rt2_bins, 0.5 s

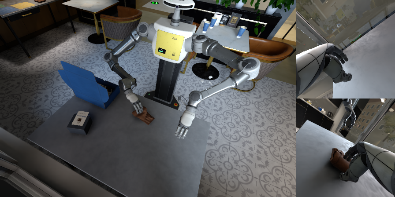R 581 -25 31, 16 38 -91, 51 76 40, 52, tips 13 17 134, 25 85 135, 7 85 135, -12 86 131. L 700 314 163, 21 0 -98, -98 -1 -21, 45, tips 14 -20 134, 25 -81 135, 7 -82 135, -11 -82 131. Base. Camera 1178 272 947, -61 -23 -76, -42 90 6

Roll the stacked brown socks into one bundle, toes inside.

0 130 130 125 128 128 128 167 129 133 128 128 123 128 128 121 128 128 121 128 128 128 128 128 128 128 142 128 128 128 128 128 128 128 128 128 128 128 128 128 128 128
